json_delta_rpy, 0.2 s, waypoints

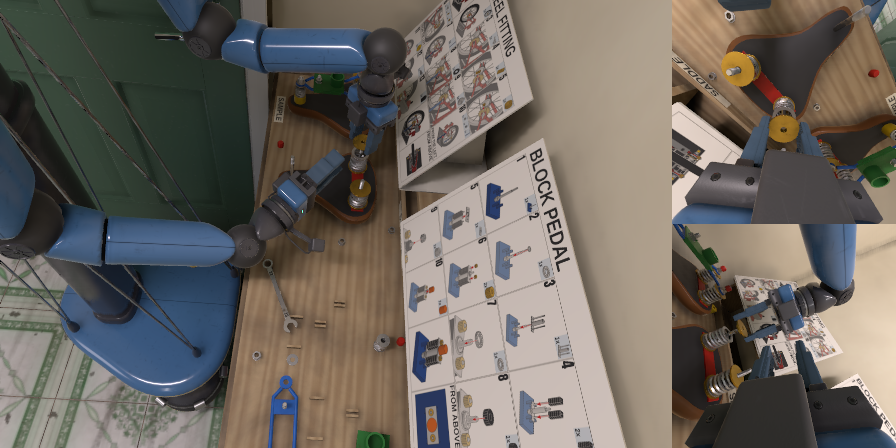R 481 -2 197, 65 74 20, 0 -26 97, 33. L 546 114 141, 0 0 -100, -64 77 0, 40. Base. Camera 432 -544 865, 7 52 -85, 99 3 11

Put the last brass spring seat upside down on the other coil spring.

{"right": {"position": {"x": 0.4, "y": 0.1, "z": -0.1}, "rotation": {"roll": 0.1, "pitch": -0.1, "yaw": 0.0}}, "left": {"position": {"x": 0.4, "y": 0.1, "z": -2.9}, "grip": 0.36}, "base": {"forward": -0.1, "left": -0.1, "turn_left": 0.0}}
